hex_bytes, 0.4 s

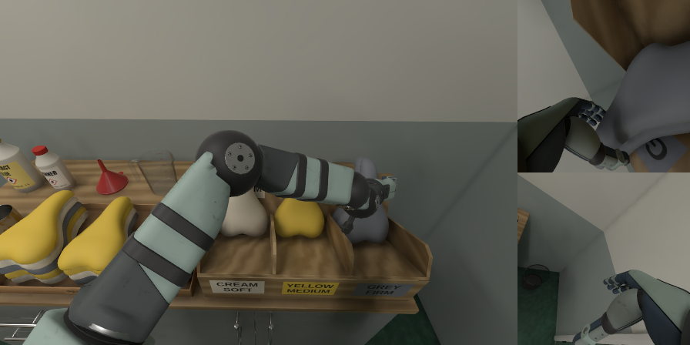R 531 209 116, 1 100 0, 74 -1 67, 81, tips 13 -10 103, 18 89 104, 3 90 105, -11 90 102. L 300 449 457, 2 49 87, -100 -2 4, 64, tips 12 -1 105, 18 -78 105, 3 -78 105, -10 -78 102. Base. Head 23 41. Camera 1549, 0 66 75, 100 0 0

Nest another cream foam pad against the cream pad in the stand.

8008008008008008000008008008008008008008008008008008008007E480C7998008008002C07FF81B8008007E680080C7E98007FF7E9800800800800800800
